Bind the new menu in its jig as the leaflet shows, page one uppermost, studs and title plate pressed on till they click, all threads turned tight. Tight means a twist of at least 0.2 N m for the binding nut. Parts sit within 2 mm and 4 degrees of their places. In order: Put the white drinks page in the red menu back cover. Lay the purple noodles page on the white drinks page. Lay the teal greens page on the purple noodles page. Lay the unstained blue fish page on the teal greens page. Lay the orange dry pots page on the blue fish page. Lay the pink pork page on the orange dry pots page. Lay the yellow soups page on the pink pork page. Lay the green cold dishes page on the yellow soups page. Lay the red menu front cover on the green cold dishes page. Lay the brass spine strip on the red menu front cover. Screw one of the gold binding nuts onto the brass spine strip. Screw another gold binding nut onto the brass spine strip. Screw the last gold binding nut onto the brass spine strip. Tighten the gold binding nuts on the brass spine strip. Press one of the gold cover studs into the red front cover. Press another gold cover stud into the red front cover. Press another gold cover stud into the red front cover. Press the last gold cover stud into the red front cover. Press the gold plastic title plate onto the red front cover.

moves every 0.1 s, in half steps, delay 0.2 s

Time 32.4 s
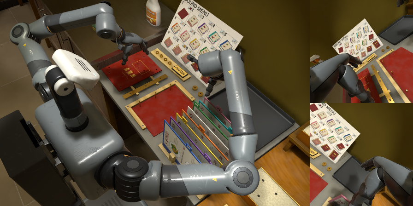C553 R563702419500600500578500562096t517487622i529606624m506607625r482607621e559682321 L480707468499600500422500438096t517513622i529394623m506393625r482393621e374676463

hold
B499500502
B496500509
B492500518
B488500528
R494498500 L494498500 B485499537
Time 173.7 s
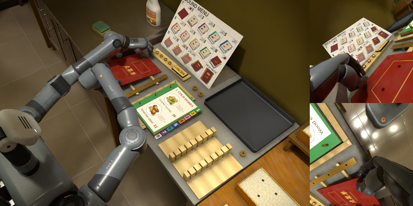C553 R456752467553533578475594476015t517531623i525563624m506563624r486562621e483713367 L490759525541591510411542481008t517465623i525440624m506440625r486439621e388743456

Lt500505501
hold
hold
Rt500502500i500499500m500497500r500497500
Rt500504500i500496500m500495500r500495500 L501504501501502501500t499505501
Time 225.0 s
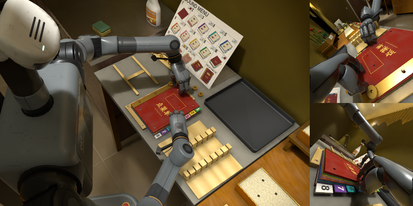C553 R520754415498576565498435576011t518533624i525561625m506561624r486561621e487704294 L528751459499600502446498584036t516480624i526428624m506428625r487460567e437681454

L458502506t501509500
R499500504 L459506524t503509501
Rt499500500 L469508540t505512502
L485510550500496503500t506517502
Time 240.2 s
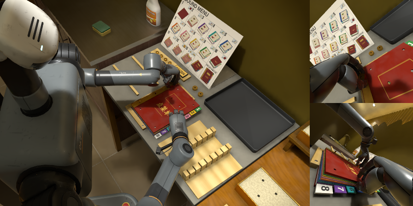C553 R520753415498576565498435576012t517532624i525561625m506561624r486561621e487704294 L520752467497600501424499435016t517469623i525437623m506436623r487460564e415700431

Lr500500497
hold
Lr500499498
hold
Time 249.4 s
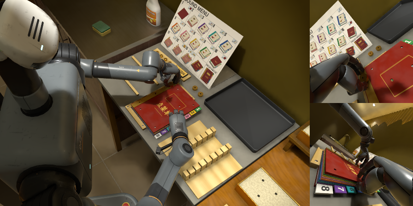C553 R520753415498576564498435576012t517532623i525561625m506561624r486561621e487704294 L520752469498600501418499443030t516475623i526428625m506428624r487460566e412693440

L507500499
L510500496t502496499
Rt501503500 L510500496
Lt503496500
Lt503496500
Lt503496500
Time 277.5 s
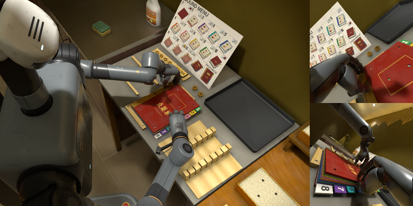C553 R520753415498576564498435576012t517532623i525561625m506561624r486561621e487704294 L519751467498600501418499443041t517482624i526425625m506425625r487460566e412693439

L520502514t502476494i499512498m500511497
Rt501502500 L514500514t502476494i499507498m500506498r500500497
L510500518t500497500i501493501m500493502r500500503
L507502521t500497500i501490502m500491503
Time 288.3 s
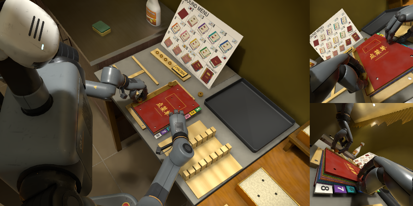C553 R520754415498576564498436576012t517532624i525561625m506561624r486561621e487704294 L482750442502600496417500444017t516471624i525436625m506439624r486457557e375678418

L501500501500568500500m500504499
L501500501499574501500t502482495i499514496m500505499
L501500501499574501500t502479494i499515495m500506498
L501500501500572500500
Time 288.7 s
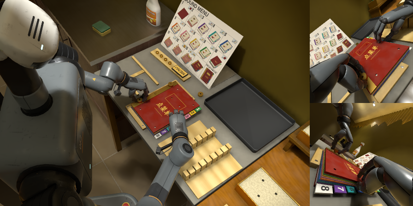C553 R520754415498576564498436576012t517532624i525561625m506561624r486561621e487704294 L482750442501600496403500474016t516471624i525436625m506439624r486457557e377665434

L501500501499572499500
L503500500499568501500t503479493
L503500500499556501500e628430536
L501500499500546500500
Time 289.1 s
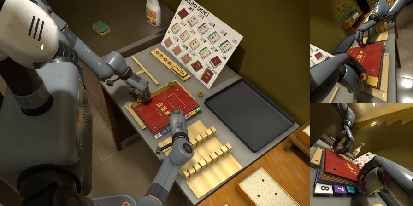C553 R520754415498576564498436576012t517532624i525561625m506561624r486561621e487704294 L482750442498600496403499522016t516470624i525436625m506440624r486457557e401637459

L501498499500542500500
L501498501500542500500
L503498500499544501500t503481494i499513496m500504498
L501498499499548501500t503479493i499515495m500505497
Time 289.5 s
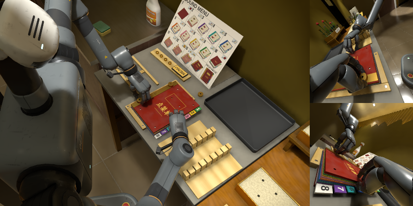C553 R520754415498576564498436576012t517532624i525561625m506561624r486561621e487703294 L482751442496600496422499562016t516471624i525436625m506440624r486457557e422627464

L499500499499536501500m500505498
L500500500499516501500
L500500500500504500500m500506498
hold
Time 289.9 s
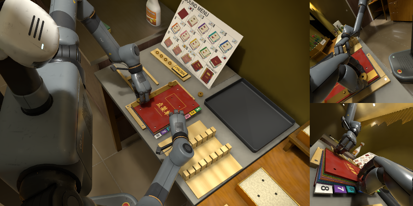C553 R520754415498576564498436576012t517533624i525561625m506561624r486561621e487703294 L482751443494600497445499583016t517470624i525436625m506440624r486457557e425631465

Lt503480494
Lt503481494m500505498
Lt502484496i499513496m500503499
Lt502485496
Lt502487496i499512496
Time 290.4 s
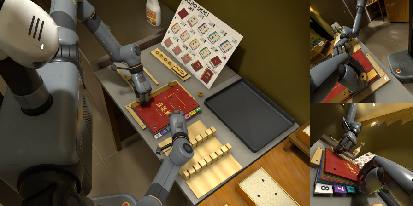C553 R520754415498576564498435576012t517533624i525561625m506561624r486561621e487703294 L482751443494600497446499584016t517471624i525436625m506440624r486457557e425632465

Lt501494499i500505499m500501500
Lt500500499i500499500m500500499
Lt500501500i500499500m500499500
Lt500501500i500499500m500498500
L514502494503500497500t500502500i500498500m500498500
L532506484507500490500t500503500i500496500m500496500
L538506473507500490500t500507499i501493499m500491500r500502504
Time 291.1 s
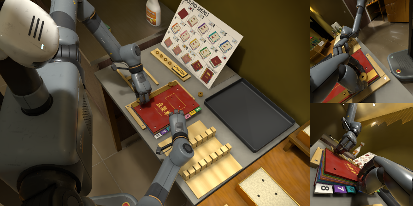C553 R520754415498576564498435576012t517533624i525561625m506561624r486561621e487703294 L483751443494600498446499584021t516473624i525433625m506438624r486457557e425632465

L531502463t501503499i500495499r500503506
L511498460r500502507
L493500459t503496499i500500501m500498500r500501505
L474500466t505494499i500501500r500500504
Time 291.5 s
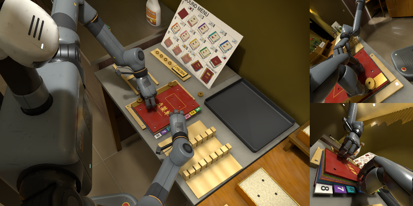C553 R520754415498576564498436576012t517533624i525561625m506561624r486561621e487703294 L490752438500600502446498584040t514485624i526427625m506429624r487459561e425635465

Rt501502499 L459500479t507494500
L455502503t507500501
L463504526t505504502
R499500504t500501500 L485504535t502506502
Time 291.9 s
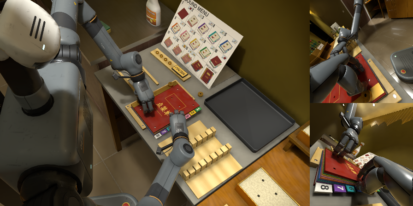C553 R520754415498576565498435576011t518533623i525561625m506561624r486561621e487703294 L485751432499600502447498585028t517473622i526428625m506428624r487460566e425633465

R500500503 L505502538t499506501
L521500527t497504501
L534500517t495504500
L538500498t494500500
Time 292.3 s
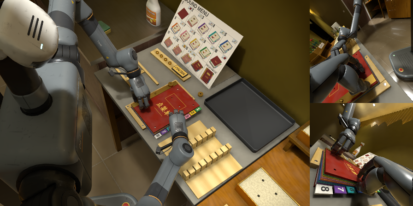C553 R520753415498576564498435576012t516532623i525561625m506561624r486561621e487703294 L482752439499600501446498584034t523479624i526428624m506428624r487460566e423631465

L534498480t494495499
R500502500t502503500 L519498466t496491499
L501498459t499489499
L480498463t502488499
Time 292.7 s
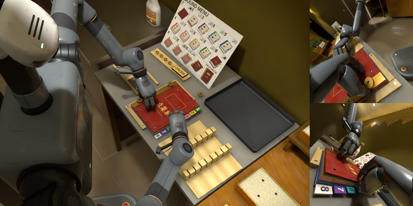C553 R520753416498577564498436576013t516532624i525561625m506561624r486561621e487703294 L489752438500600502446498584043t514487624i526428624m506428624r487460566e425635465

L463500478t505491500
L458502498t506497500
L463504517t506502501
R499500504t500501500 L479504533t504506501
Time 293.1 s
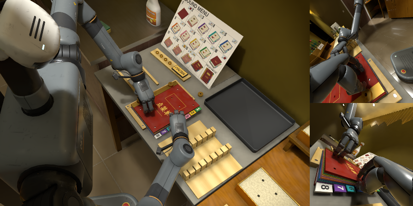C553 R520754415498576565498435576011t518534624i525561625m506561624r486561621e487703294 L486751432500600502447498584027t514471622i526428624m506428624r487460566e425634465

Rt500500499 L498502540t501508502
R500500503 L519502535t497510502
L534502525t494510501
L543500508t493507500
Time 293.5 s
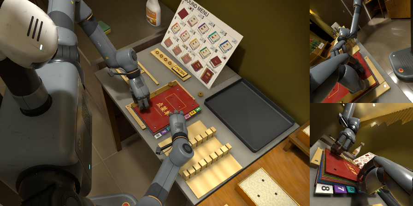C553 R520753415498576565498435576012t516532623i525561625m506561624r486561621e487703294 L482751438499600501446498584028t524473623i526428624m506428624r487460566e423631465

Rt502502500 L539498486t493499499
L524498467t495494499
Rt502503500 L504498459t497491499
L483498463t500489500
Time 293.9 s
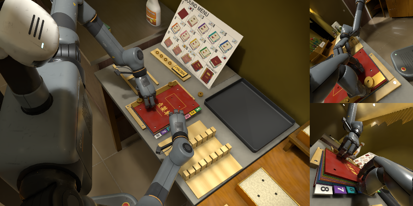C553 R520754416498577564498436576013t517532623i525561625m506561624r486561621e487703294 L489752439499600502446498584043t516488624i526428624m506428624r487460566e424635465

L466500475t504490500
L459502493t507495500
L461504512t507501501
R497500503t500501500 L473504530t505506501e487492496
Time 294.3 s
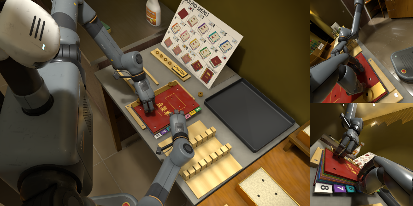C553 R520754415498576565498435576011t518533623i525561625m506561624r486561621e487703294 L486751432500600502447498585028t512473622i526428624m506428624r487460566e425634465

L490504541t503509502e493496499
Rt500501500 L512504539t499512502e501506501
L531502528t496512502e503518503
Rt501502500e496502501 L540500511t494509501
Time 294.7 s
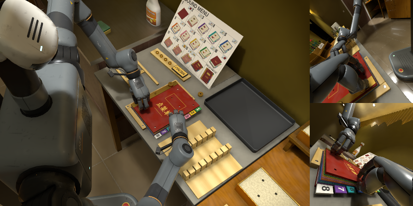C553 R520753415498576565497435576012t517532624i525561625m506561624r486561621e487704294 L481751437499600501446498584028t524472623i526428624m506428624r487460566e422632464

L541498490t494501500
L528498471t494496499
R500502500t502503500 L511498460t495491499
L487498462t499488499
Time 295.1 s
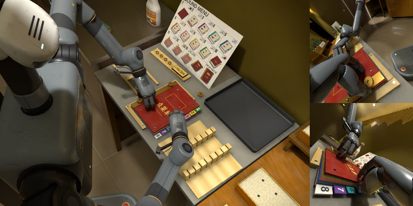C553 R520753416498576564498436576013t516532624i525561625m506561624r486561621e487704294 L489752439500600502446498584045t517490624i526428624m506428624r487460566e423636465

R499500501 L470500471t504488499
Rt500502499 L460502489t507492500
L459502507t507499500
R497500503t500501499 L469504526t506504501
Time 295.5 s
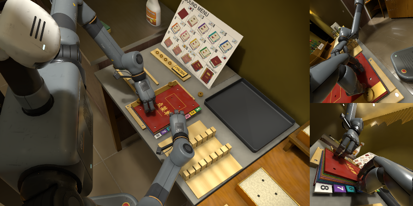C553 R520754415498576565498435576011t518533624i525561625m506561624r486561621e487704294 L487751432500600502447498585029t512474622i526428624m506428624r487460566e424635465

L486504540t504507502
L507504538t500510502
L529502531t496511502
L540500517t494510501
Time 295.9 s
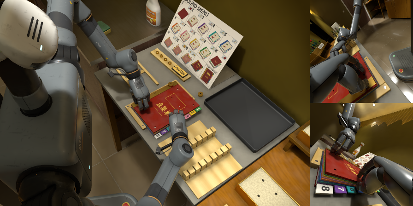C553 R520753415498576565498435576012t516532623i525561625m506561624r486561621e487704294 L481751437499600501446499584027t523471622i526428624m506428624r487460566e422632464

L542500497
R501502501 L531500474t493497500
L514498460t495492500
L493498459t498489499
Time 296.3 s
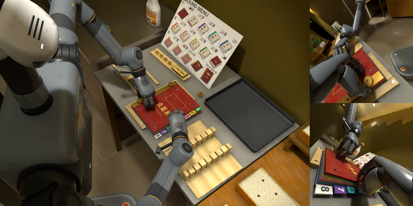C553 R520754416498577564498436576013t516532623i525561625m506561624r486561621e487704294 L488752439499600502446498584044t518489624i526428624m506428624r487460566e423636465

L473498468t503487499
L462500485t507490499
L456502502t508496500
R497498503 L469502523t506502501
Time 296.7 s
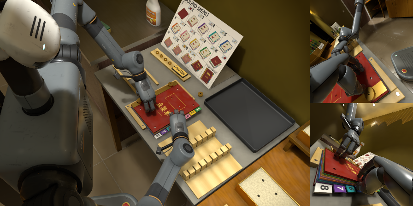C553 R520754415498576564498435576012t517533623i525561625m506561624r486561621e487704294 L487751432500600502447498585030t511475622i526428624m506428624r487460566e424636465

L483504537500498500500t503506502
L512504542500472500500t500509502
R500502500t501502500 L537504545500436500500t497513503
L550504541503416500500t493517503
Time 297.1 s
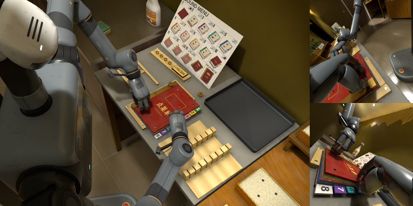C553 R520753415498576565498435576012t517532623i525561625m506561624r486561621e487704294 L482751436499600501444499583022t524466621i526428624m506428624r487460566e422632464

L554506536504410499500t488518503
R503504508 L547508526504410499500t483514501
L534506517503410500500t479506500e408604457
L510506507503412500500t478498499e405612437
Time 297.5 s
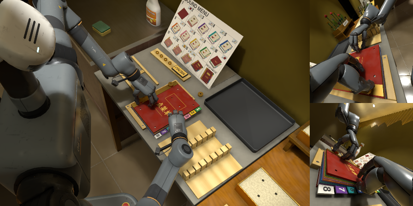C553 R519753415498576565497435576011t517533624i525561625m506561624r486561621e486704294 L490751439498600500406498534041t535486624i526428624m506428624r487460566e411638463

L483504500504412499500t481494499e406616413
L458502506504410499500t484491498e411602396
L439504516501412499500t489492498e424580392
L451504519501438499500t492495499
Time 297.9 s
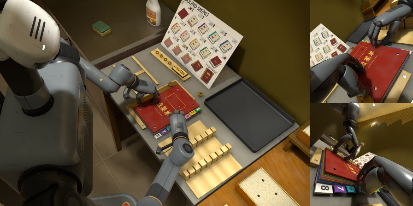C553 R520754415498576564498435576012t517533624i525561625m506561624r486561621e487704294 L491751439498600501406498467040t515485624i526428624m506428624r487460566e392660450

L479502510500474500500t500498500
Rt500501500 L485506519t508497501i500501500
R496500507t500499500 L482506519503496503500t509499501i500499500m500505499
R493500507 L480504517t507499501m500505499
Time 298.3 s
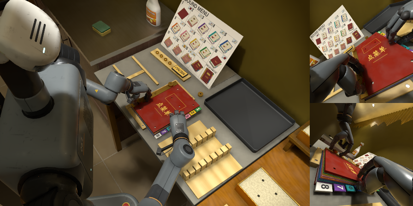C553 R521753414498576565498435576011t517534623i525561625m506561624r486561621e487704294 L485751439499600500423499437037t507479622i526428624m506423626r487460566e381672434

R493500504 Li500499500m500505499
Lt502499500i500501500
Lt501494500i499506500m500508499
R497500503 L497506503t500489500i499511500m500510500
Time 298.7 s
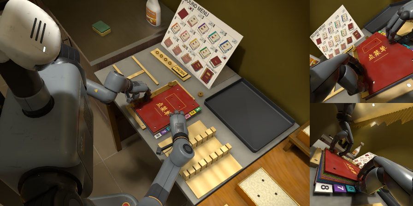C553 R520754415498576565498435576012t517533624i525561625m506561624r486561621e486704294 L483751441499600501423500436034t517478624i526427625m506427625r487460566e381672434

R500502500 L503506497500500500500t499496500i500504500m500503500
L506506497500502500500t501482495i499507498m500506497r500500499
R501500501 Lt504470488i499514495m500511494r500500497
Rt502501500 L503506500t505464483i499518493m500515493
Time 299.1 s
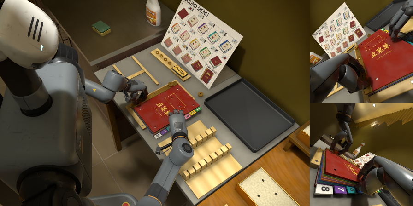C553 R520754415498576565497435576013t516532624i525561625m506561624r486561621e487704294 L482751442498600501424499435022t516473624i525433625m506435624r487460566e380672433

Lm500512495r500500497
Lt506464483i498521493m500514495r500500497
hold
R500502503t501502500 Lm500514494r500500497
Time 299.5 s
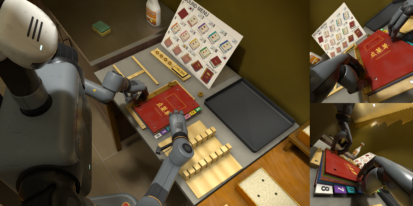C553 R520753415498576565497435576013t517532624i525561625m506561624r486561621e487704294 L482751442499600501424499435016t516469623i525434624m506439622r487460563e380672433

hold
L503504500t506464483i498519493m500513494r500499497
hold
Lt506466484i499518493m500512494r500499498
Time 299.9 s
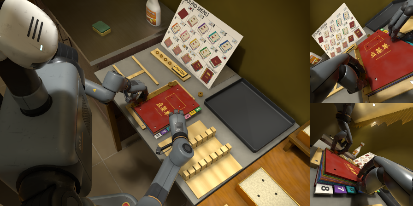C553 R520753415498576565498435576012t517532624i525561625m506561624r486561621e487704294 L482751442499600501424500435016t516470623i525435624m506440623r487459559e380672433

Rt501502499
L503504500500536500500
L503504500500580500500e520406576
R500500503 L503504500500574500500t505464483i498519493m500513494r500499499
L504504499497536500500
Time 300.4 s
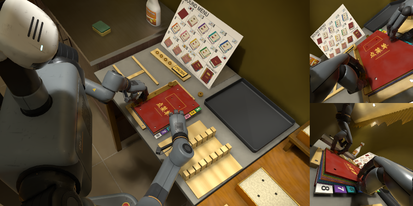C553 R520753415498576565498435576012t517533623i525561625m506561624r486561621e487704294 L482751442499600501418500443016t516469623i525435624m506439623r487458557e380669435

Rt501502500
hold
L504504499500502500500
hold
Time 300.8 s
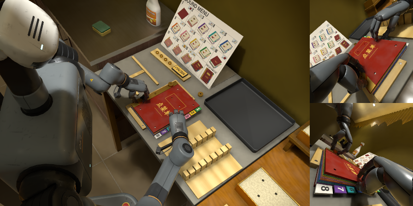C553 R520753415498576564498435576012t517532623i525561625m506561624r486561621e487704294 L482752442499600501404499472015t516469623i525435624m506439623r486457556e384657445

hold
L504504499500550500500
L503504500500590500500
L503504500497568500500
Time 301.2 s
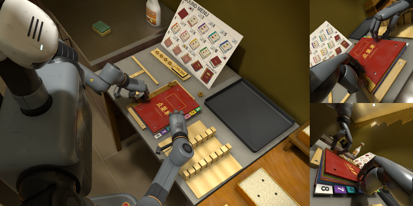C553 R520753415498576565498435576012t517532624i525561625m506561624r486561621e487704294 L482752442499600501404499472015t516469623i525435624m506439623r486457556e384657445

L501504499497526500500
Rt501503499
hold
hold
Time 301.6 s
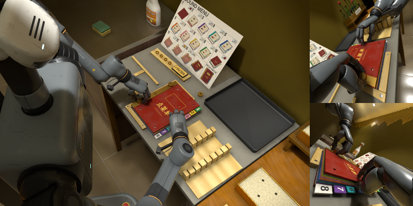C553 R520753416498576564498436576012t517532624i525561625m506561624r486561621e487704294 L482752442499600501401499515015t516469623i525435624m506439622r486457556e394644455

hold
L503504497500550500500
Rt501503500 L501504496500590500500
L501502499499568501500
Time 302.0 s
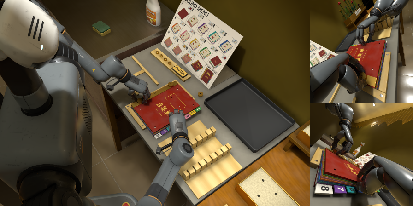C553 R520753415498576564498435576012t517532623i525561625m506561624r486561621e487704294 L482752442499600501401499515015t516469623i525434624m506439623r486457556e394644455

hold
hold
hold
hold
